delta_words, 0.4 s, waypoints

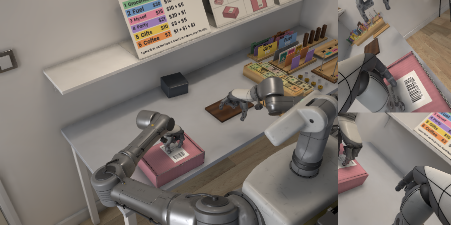R 237 1006 1214, -18 98 11, -81 -21 55, 57, tips 10 1 134, 16 102 135, 6 47 80, -11 43 71. L -8 1108 1113, 0 100 0, -78 0 -62, 21, tips 14 -25 134, 16 -76 135, 7 -47 81, -11 -43 71. Base. Camera 1198, -2 63 77, 100 3 0

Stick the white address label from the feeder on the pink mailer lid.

R down 2 away 1 tipaway 0 open 1t500500500i500500500m500500500r500500500 L right 18 up 11 near 28 tipaway 0 open 3t500501500i500497500m500500500r500500500 B500500500
